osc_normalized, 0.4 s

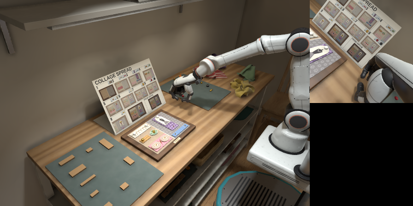R 648 140 54, 0 1 -100, 98 21 0, 5, tips 25 48 155, 25 86 157, 9 62 105, -14 57 94, -30 56 84. Base. Camera 9 1129 790, 54 -64 -54, -75 -66 3

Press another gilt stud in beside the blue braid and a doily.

[0.106, -0.584, -0.005, 0.003, 0.001, 0.074, 0.93, 0.000, 0.000, 0.000, 0.000, 0.000, 0.000, 0.000, 0.000, 0.000, 0.000, 0.000, 0.000, 0.000, 0.000, 0.000, 0.000, 0.000, 0.000]
